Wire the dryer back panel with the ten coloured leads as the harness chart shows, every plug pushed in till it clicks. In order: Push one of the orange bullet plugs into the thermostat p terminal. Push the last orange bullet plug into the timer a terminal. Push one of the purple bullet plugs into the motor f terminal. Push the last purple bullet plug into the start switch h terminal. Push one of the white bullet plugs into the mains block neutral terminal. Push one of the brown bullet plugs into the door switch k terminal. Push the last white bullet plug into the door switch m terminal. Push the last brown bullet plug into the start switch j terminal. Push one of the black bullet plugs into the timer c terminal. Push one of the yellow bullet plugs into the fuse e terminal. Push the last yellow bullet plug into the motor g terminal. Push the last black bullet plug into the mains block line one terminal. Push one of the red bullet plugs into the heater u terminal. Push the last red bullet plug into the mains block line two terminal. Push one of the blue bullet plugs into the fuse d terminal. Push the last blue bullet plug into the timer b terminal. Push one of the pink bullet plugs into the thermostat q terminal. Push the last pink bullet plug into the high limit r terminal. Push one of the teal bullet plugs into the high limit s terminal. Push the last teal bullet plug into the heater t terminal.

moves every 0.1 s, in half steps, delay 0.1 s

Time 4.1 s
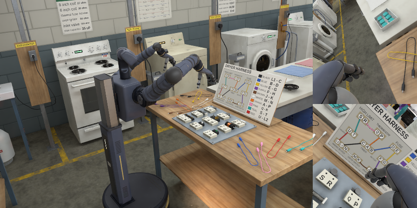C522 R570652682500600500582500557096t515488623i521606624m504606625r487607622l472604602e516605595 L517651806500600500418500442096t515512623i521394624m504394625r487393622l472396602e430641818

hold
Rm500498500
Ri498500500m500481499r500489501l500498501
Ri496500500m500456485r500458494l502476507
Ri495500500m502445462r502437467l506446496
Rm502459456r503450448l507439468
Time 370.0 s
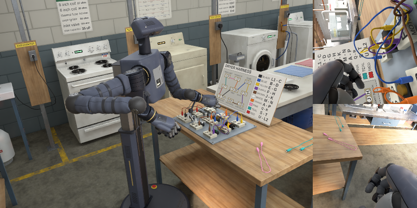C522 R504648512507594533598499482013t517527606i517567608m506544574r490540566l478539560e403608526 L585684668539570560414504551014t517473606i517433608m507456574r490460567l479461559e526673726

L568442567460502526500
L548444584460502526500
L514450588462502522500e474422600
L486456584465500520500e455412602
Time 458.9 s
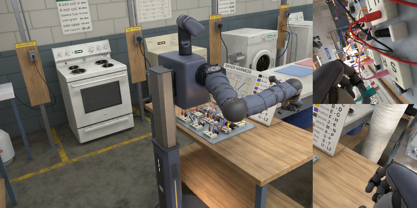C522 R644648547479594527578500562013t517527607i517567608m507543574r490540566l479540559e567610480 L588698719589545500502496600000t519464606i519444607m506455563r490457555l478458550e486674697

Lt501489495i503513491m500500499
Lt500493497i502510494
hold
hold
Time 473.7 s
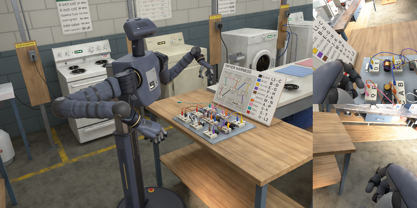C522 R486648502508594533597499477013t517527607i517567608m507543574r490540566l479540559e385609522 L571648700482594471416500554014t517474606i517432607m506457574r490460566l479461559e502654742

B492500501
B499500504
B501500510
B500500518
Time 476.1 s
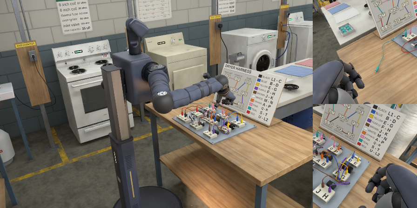C522 R578648588476594525573500569013t517527607i517567608m507543574r490540566l479540559e511609516 L460648768514594468408500460014t517474606i517432607m506457574r490460566l479461559e385655732

B500500568
B500500564
B500500558
B500500552
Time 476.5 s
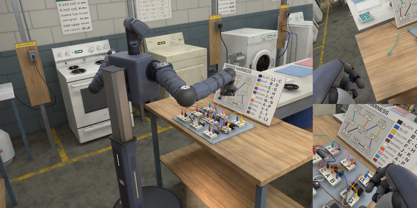C522 R585648615472594520557500582013t517527607i517567608m507543574r490540566l479540559e533609530 L432648767520594472418500442014t517474606i517432607m506457574r490460566l479461559e367655716

B500500546
L502500499 B500500540
R500500497 B500500533
B500500526
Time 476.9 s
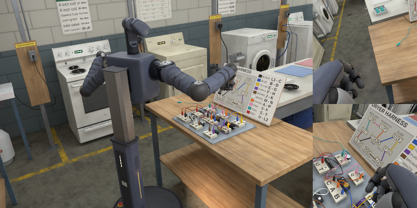C522 R586648633469594516546500589013t517527607i517567608m507543574r490540566l479540559e545609541 L415648763523594475427500432014t517474606i517432607m506457574r490460566l479461559e357655705

B500500518
R500500497 L503500500 B500500510
hold
hold
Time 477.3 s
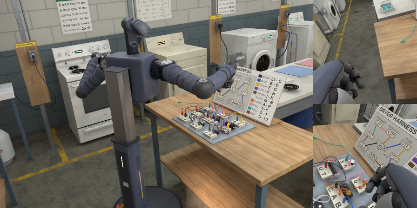C522 R586648638469594514541500591013t517527607i517567608m507543574r490540566l479540559e548609544 L409648761525594476430500428014t517474606i517432607m506457574r490460566l479461559e354654702

R494508522
R483518549501500502500
R475528578501500504500
R470534598501502504500
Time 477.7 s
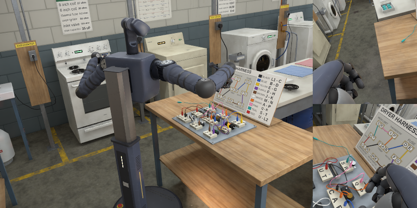C522 R584651645468593515542500591013t517527607i517567608m507543574r490540566l479540559e554607548 L409648760525594476430500428014t517474606i517432607m506457574r490460566l479461559e354654702

R466538606502502503500
R464538607
R463538606502502503500
R466538606502502503500
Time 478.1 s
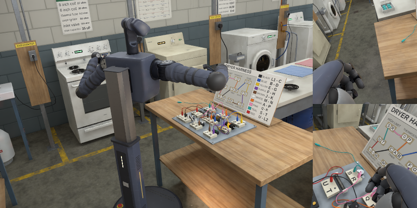C522 R576659668465592516542500591013t517527607i517567608m507543574r490540566l479540559e572605563 L409648761524594476430500429014t517474606i517432607m506457574r490460566l479461559e355654702

R467538608502502503500
R465538609502502503500
R465536609504502502500e555508618
R466536606504502502500e544508619
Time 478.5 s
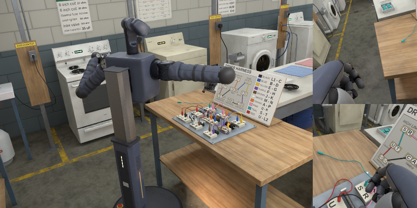C522 R568668692462591517543501590013t517527607i517567608m507543574r490540566l479540559e586606587 L409648761524594476430500429014t517474606i517432607m506457574r490460566l479461559e355654702

R467536605502502503500 L497500500
R466538606502502503500
R467538608502502503500
R468538607502502503500
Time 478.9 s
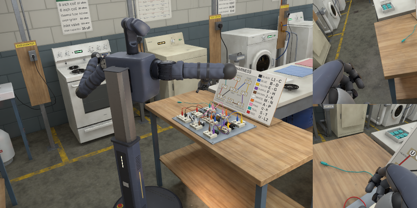C522 R560676715460590518543501590013t517527607i517567608m507543574r490540566l479540559e591611613 L409648761524594476430500429014t517474606i517432607m506457574r490460566l479461559e355654702

R468538607504504502500e492532612
R468540607504504502500e482536609
R468542607502502503500e473540606
R467544605502502503500e465538602
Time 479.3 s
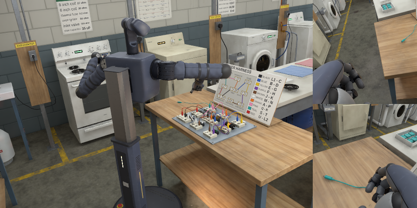C522 R552685739457588520544501590013t517527607i517567608m507543574r490540566l479540559e587618637 L409648761524594476430500429014t517474606i517432607m506457574r490460566l479461559e354654702

R469544604504502502500
R470550598
R472562577501504502500
R475572555502504503500
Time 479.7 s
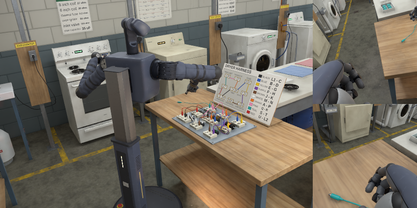C522 R544695760455587521544501590013t517527607i517567608m507543574r490540566l479540559e576627657 L409648761524594476430500429014t517474606i517432607m506457574r490460566l479461559e354655702

R484568529
R491554511e473532517
R498530504
hold
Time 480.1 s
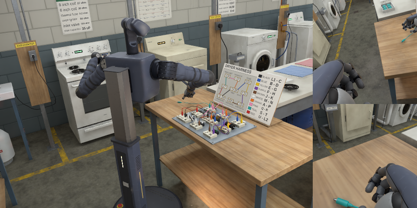C522 R540708766454586522545501589013t517527607i517567608m507543574r490540566l479540559e570634663 L409648761524594476430500429014t517474606i517432607m506457574r490460566l479461559e354654702

hold
hold
R502500499
R498502501
R480516510
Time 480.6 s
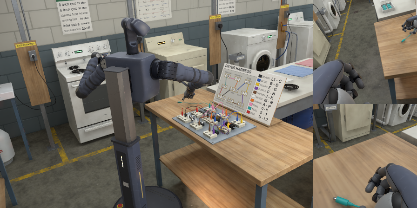C522 R540709766454586523545500589013t517527607i517567608m507543574r490540566l479540559e570634663 L409648761524594476430500429014t517474606i517432607m506457574r490460566l479461559e355654702

R462532520
R459546522
R467550516
R481534508
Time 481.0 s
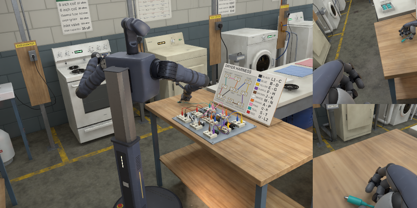C522 R532718770454586522545501589013t517527607i517567608m507543574r490540566l479540559e561641668 L409648761525594476430500429014t517474606i517432607m506457574r490460566l479461559e354654702

R497510502502500499500
hold
R502502499t500504500i501496500
Rt500505500i501495500
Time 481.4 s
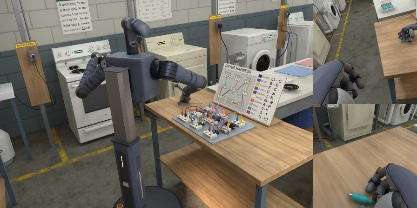C522 R532719770455586523545500589012t518528607i517567608m507543574r490540566l479540559e560642668 L409648761524594476430500429014t517474606i517432607m506457574r490460566l479461559e355654702

hold
Ri500495500
Ri500495500
Rt499501500i500495500
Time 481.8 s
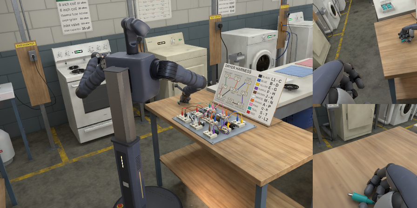C522 R532719770455586523545500589004t518532607i518560608m507543574r490540566l479540559e560642668 L409648761525594476430500429014t517474606i517432607m506457574r490460566l479461559e355654702

Rt499502500i500495500
Rt499503500i500495500
Rt499500499i500499499
Rt500505498i501496498m500500498r500501499l500500499
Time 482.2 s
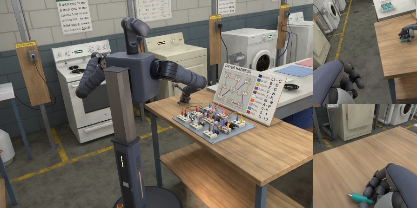C522 R532719770455586523545500589002t518533607i518557608m507543574r490540566l479540559e560642668 L409648761525594476430500429014t517474606i517432607m506457574r490460566l479461559e355654702

Rt501508496i502492496m500500497r500500497l500500497
Rt500507497i501494497m500500497
R500500500t500505498m500500497r500500497
Rt500504498i500496498m500500497r500500497l501501498
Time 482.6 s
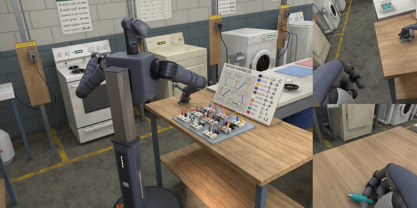C522 R532719770455586523545500589000t518534606i519556608m507543571r490540563l479540556e560642668 L409648761525594476430500429014t517474606i517432607m506457574r490460566l479461559e355654702

Rt500504499m500500497l501501498
Rm500500497r500500497l500501498
Rm500500497l500500498
R500496500t500505498i501495498r500501498l500500498
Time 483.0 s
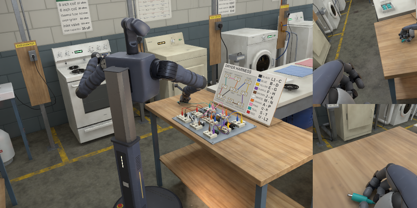C522 R532719770455586523545500589001t518534606i519556608m507543567r490540559l479541554e560642668 L409648761524594476430500429014t517474606i517432607m506457574r490460566l479461559e355654702

R500476500498500497500t501508496i502492496m500501498
R502450496496502491500t501511494i502490494r500501499l500501499e524472495
R510428473490504480500t501512494i502489494m500501498r499501498l500501499e543458481
R519416447485504469500l500501499e553446474
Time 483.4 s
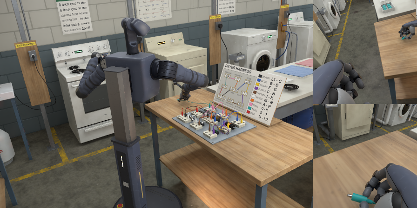C522 R533710768462590520546500589001t518534606i519556608m507544565r490541558l478541552e566637666 L409648761524594476430500429014t517474606i517432607m506457574r490460566l479461559e355654702

R526416430480506462500t502514493i502487492e551436475
R530424422478508459500t502516491i501485490m500501499r500501499l500500499e542432482
R530430419477508458500t503518489i501483489
R532432418475508459500t503520487i503482487r500501499
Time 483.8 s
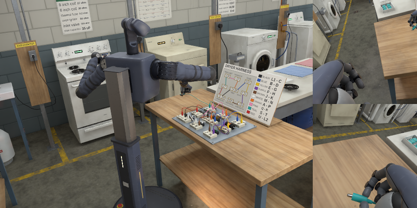C522 R540693751492599508551497586001t517535606i519555608m507545563r490542556l478542551e575624661 L409648761524594476430500429014t517474606i517432607m506457574r490460566l479461559e354655702

R534438417472508458500t504522485i504480485
R534448417472508458500e508442504
R532462415472508458500t503522486
R532476415470508458500
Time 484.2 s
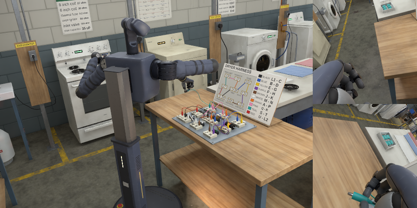C522 R549681733523597490555496583000t518535606i519555608m507545563r490543556l478542551e578612660 L409648761525594476430500429014t517474606i517432607m506457574r490460566l479461559e354654702

R534488417470510458500
R535498418470510458500e490486517
R536506417468510459500e488490518
R535514415468510459500
